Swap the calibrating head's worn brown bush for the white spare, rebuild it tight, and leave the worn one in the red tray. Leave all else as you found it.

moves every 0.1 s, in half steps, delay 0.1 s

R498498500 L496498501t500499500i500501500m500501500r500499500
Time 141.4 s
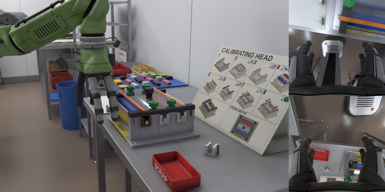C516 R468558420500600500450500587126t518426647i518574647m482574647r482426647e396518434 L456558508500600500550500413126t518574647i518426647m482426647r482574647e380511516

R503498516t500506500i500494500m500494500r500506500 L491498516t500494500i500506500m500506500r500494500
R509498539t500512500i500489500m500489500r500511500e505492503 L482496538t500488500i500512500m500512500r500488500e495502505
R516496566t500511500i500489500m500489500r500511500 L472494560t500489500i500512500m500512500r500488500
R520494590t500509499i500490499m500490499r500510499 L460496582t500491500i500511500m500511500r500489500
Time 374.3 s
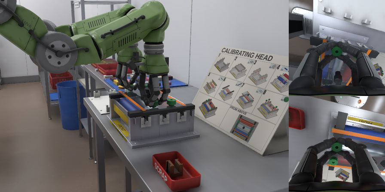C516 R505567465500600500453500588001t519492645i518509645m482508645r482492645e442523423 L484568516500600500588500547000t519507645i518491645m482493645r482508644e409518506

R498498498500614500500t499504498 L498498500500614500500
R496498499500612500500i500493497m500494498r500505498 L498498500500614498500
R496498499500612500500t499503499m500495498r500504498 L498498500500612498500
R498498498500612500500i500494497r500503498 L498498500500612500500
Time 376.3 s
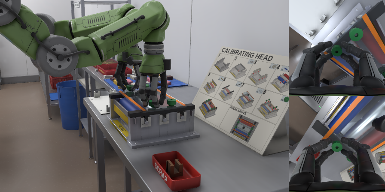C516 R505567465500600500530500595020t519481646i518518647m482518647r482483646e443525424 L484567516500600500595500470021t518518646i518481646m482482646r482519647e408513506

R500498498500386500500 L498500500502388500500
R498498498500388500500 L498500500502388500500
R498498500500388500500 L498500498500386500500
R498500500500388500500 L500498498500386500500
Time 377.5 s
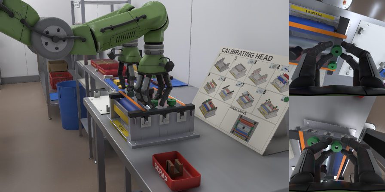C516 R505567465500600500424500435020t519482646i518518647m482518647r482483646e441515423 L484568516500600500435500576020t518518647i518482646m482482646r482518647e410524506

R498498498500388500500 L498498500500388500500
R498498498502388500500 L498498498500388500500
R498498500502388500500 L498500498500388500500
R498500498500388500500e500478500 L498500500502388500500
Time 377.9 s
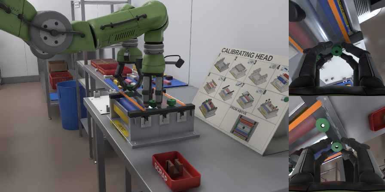C516 R505567465500600500499500400020t519482646i518518647m482518647r482483646e441511422 L484567516500600500400500501020t518518647i518482646m482482646r482518647e411527506

R498498500500386500500t500502500i500497500m500497500r500502500e502484502 L498498500502388500500t500497500i500502500m500502500r500497500
R498498500500388500500t500505500i500494500m500495500r500504500 L498498498500388500500t500495500i500504500m500504500r500495500e504510501
R500498500500396500500m500495500r500504500 L500498498500394500500t500495500i500504500m500504500
R500498498500434500500t500505500i500495500m500495500r500505500 L498498500500434500500t500495500i500504500m500504500r500495500
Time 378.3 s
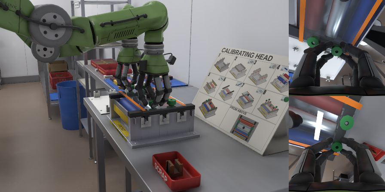C516 R505567465500600500575500434013t519485646i518514647m482515647r482485646e441508422 L484567516500600500434500425014t518514647i518484646m482484646r482515647e412530506

Rt500501500i500497499m500498499r500502500 Lt500497500i500505500m500504500
Rt500505498i500492497m500492497r500507497 Lt500497499i500503499m500503499r500496499
Rt500508497i500486494m500487495r500512495 Lt500494497i500508497m500508497r500492497
R496498501502508500500t500505498i500492497m500494498r500507497 L498498500500508498500t500499500i500501500m500501500r500499500
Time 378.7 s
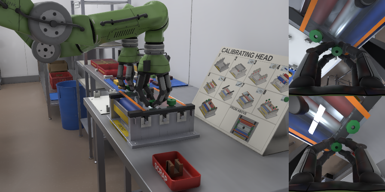C516 R505567465500600500586500449005t519489646i518510646m482509645r482490645e441507422 L484568516499600500449500414006t518511647i518488646m482489646r482510646e412530506

R496498501502548500500t500504499i500492497m500496499r500506498 L498498500500548498500t500498499i500502499m500502499r500498499
R496498501500590500500t499504498i500491496m500495498r500507497 L498498500500590500500t500495498i500507498m500505498r500493497
R498498500498608500500t499506497i500489495m500492496r500508497 L498500500500610500500t500493497i500509496m500507497r500490495
R498498500500612500500t500507497i500488495m500491496r500508497 L498498500500612500500i500509496m500507497r500490495
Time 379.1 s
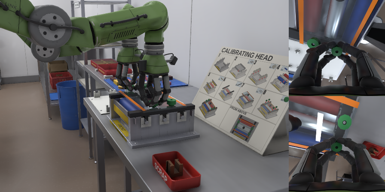C516 R505567465500600500555500416002t519491645i518509646m482507645r482492645e441508422 L484568516500600500416500445002t519509646i518490646m482491645r482509646e412530506

R498498500500614498500t500507497i500487494m500489495r500510496 L498498500500612500500i500509496m500507497r500490496
R498498500500614500500t500508497i500486494r500511495 L498498498500614500500
R498498500500612500500 L498498498500614500500i500508497m500506498r500492497e496480499
R498498500500612500500i500487494r500510495 L498498498500612500500t499496499i500507498m500505499r500494498
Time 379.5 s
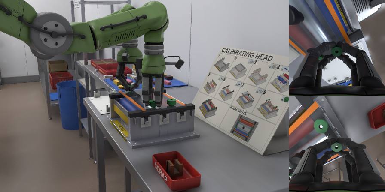C516 R505567465500600501472500404000t519491645i518508646m482507644r482493645e441512422 L484568516500600500404500528001t519507645i518490645m482493644r482508645e411527506

R498498500500614500500t500506497i500488495m500491496r500509496 L498498498500612500500t499497499i500506498m500503499r500495498
R500498498500612500500t499505498i500490495m500493497r500507497 L498498498500612500500t499498499i500505498m500502499r500496499
R500498498500612500500t499504498i500491496r500506497 L498498498500612500500t500499499i500503498m500500499r500497499
R500498498500614500500m500494497 L498498498500612500500t500500499i500502499m500499500r500498500
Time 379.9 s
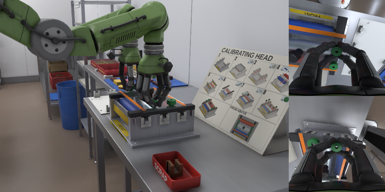C516 R505567465500600501409500458001t519491645i518508646m482507645r482493645e441516423 L484568516500600500459500591002t519508646i518490646m482492645r482508646e410524506

R500498498498614500500t500504498i500492496r500505498 L498498500500612500500t499500500i500502500r500499500
R498498498498612500500 L498498498500614500500t499499500i500503499r500498499
R498498498500612500500t500505498i500491496m500493497r500506497 L498498498500614500500t500497499i500506498m500504499r500495498
R498498498500612500500i500490496m500492497r500507497 L496500499500612500500m500503499r500496498e498478500
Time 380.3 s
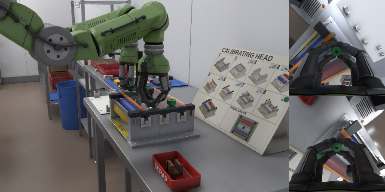C516 R505567465500600500409500542001t519491645i518508646m482507644r482492645e442520423 L484568516500600500542500591003t519508646i518489646m482491645r482508646e409521506

R498498498500612500500t500506497r500508496 L496500499500612500500t500498500i500505499m500502500r500497499
R497498496500614500500 L496498499500612500500t499499500i500503499m500501500r500498499
R497498496500614500500r500507497 L496498501500612500500t499500500i500502499m500499500r500499500
R498498498500612500500t499505498 L498500500500614500500
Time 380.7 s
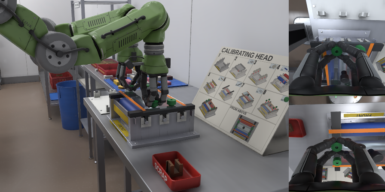C516 R505567465500600500473500596001t519492645i518508646m482507645r482493644e442523423 L484568516499600500596501528002t519508646i518489646m482492645r482509646e409516506

R498498498500612500500i500490495m500492496 L498500500500614500500i500501500m500498501r500499500
R498498498500614500500 L496498501500612498500t500501500
R496498499500614500500 L498498500500612498500
R496498499500612500500i500491496m500493497r500506497 L498500500500612500500r500500499
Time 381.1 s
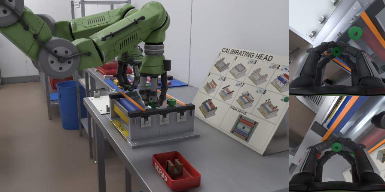C516 R505567465500600500555500583001t519491645i518508646m482507645r482493645e443527424 L484568516500600500584500445004t519508646i518489647m482491646r482509646e408513506

R496498499500612500500 L498500500500612500500m500499500
R496498499500612500500 L498500500500614500500r500499500
R496498499500612500500 L498498500500614500500
R496498499500604500500t500503498i500493497m500494497r500504498 L498498500500604500500t500499500i500502499m500499500r500497500e500480500
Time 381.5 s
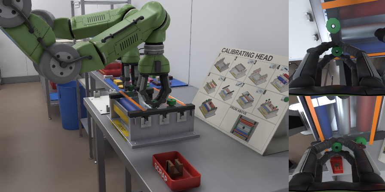C516 R505567465500600500599500513001t519491645i518508646m482507645r482493644e444530425 L484568516499600500513500401004t519508646i518489647m482491646r482510646e408510506

R498498500500566500500t500501499i500498499m500498499r500502499 L498500498500564498500t500502500i500500499m500498500r500500499
R496498501500514500500t500499500i500501500m500501500r500499500 L498500498500514498500t500506501i500496500m500494501r500504500
R496498501502456500500t500499500m500502500r500499500 L498498500500456500500t499509501i500493500m500492501r500508500
R498498500500410500500t500498500i500501500m500502500r500498500e497484496 L498498500500410500500t499508501m500493501r500508501
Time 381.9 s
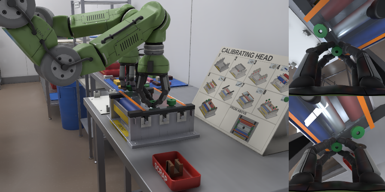C516 R505567465500600500598500480004t519491645i518510646m482508645r482492645e444531425 L484568516500600500480500402009t519512646i518487646m482487646r482512646e407507506

R498498500500390500500t500497500i500501499m500503500r500498499 L498498498500390500500
R498498500500386500500t500494501i500506500m500507501r500495500 L498500500500388500500r500502500
R498498498500388500500t499493501i500507500m500509502r500493501 L498500500500388500500
R498498500500388500500m500510502 L498498498500388500500
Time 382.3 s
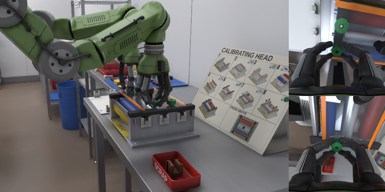C516 R505567465500600500581500558012t519486645i518514646m482512645r482487645e444528424 L484568516500600500558500419020t518518647i518482646m482482647r482518647e408510506

R498500500500388500500t500498501i500503500m500505501 L498498500500388500500
R498500498500388500500 L498498500502386500500
R498500498500388500500m500499500 L498500498502386500500
R498498498500388500500m500499500 L500500498500388500500
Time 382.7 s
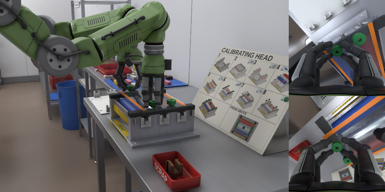C516 R505567465500600500509500600020t519482647i518518646m482519646r482483646e443525424 L484568516500600500600500491020t518518647i518482646m482482647r482518646e408514506

R498498498500386500500e496478499 L498498498500388500500
R498498500500386500500 L498498500500388500500
R498498500500388498500r500500501 L498500498500388500500
R498498500500388498500 L498500500500388500500
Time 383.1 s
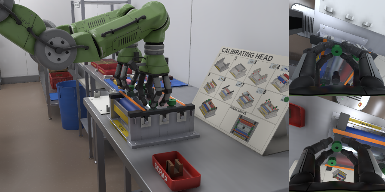C516 R505567465500600500430500571020t519483647i518519646m482518646r482482646e442521423 L484568516500600500572500570020t518518647i518482646m482482647r482518646e409518506

R498500498500388500500 L498498500500388500500
R498500498500388500500 L498498500500388500500
R498498498500388500500 L498500498500388500500
R498498500500388500500 L498500498500388500500
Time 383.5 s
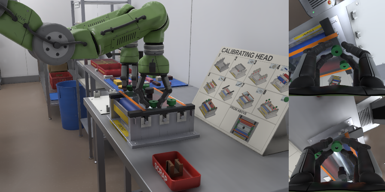C516 R505567465500600500400500494020t519483647i518519646m482518646r482482647e442518423 L484568516500600500494500600020t518518647i518482646m482482647r482518646e409522506

R498500500500388500500 L498498498500386500500
R498498500502388500500 L500498500502388500500
R498498498502388500500e498478498 L498500500500388500500
R498498498500388500500 L498498498500388500500
